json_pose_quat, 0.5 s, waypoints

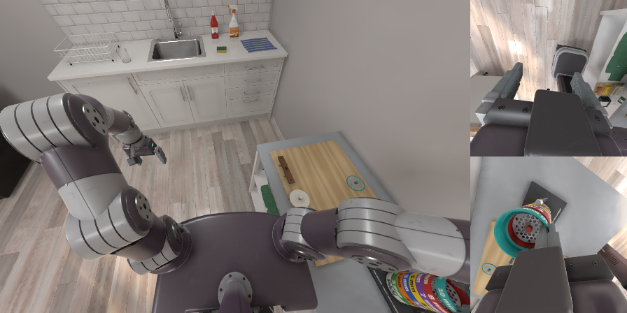R -147 -604 222, -14 -16 -98, -75 67 0, 4. L 388 330 232, 0 0 -100, 0 -100 0, 94. Base. Camera 10 -5 802, 55 -3 -83, -6 -100 0
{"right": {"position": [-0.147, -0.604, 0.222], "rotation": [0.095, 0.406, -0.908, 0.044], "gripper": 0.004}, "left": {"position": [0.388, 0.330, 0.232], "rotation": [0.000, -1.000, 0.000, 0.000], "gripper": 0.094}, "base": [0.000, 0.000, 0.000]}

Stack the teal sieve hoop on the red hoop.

{"right": {"position": [-0.147, -0.603, 0.208], "rotation": [0.096, 0.406, -0.908, 0.045], "gripper": 0.000}, "left": {"position": [0.389, 0.330, 0.232]}, "base": [0.000, 0.000, 0.001]}
